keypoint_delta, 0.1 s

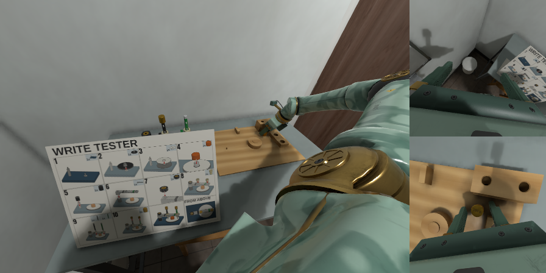R 332 467 588, -25 91 33, 81 1 58, 50. L -464 91 -159, -39 73 56, 78 -5 62, 110. Base. Head -43 41. Camera 500, 0 65 76, 100 0 0

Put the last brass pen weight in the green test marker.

R500504500500501500500501500 L500500499 B500500500
